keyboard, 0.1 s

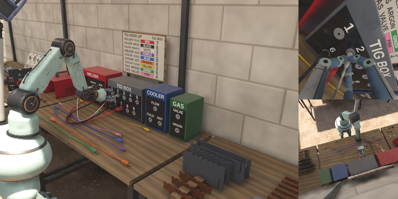R -254 627 1875, 69 28 67, 70 -49 -52, 8, tips 0 -11 145, 7 4 145, -14 9 146. Base. Camera 782, 0 33 94, 100 -1 0

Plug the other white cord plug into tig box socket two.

> d3 f1 w2 z30
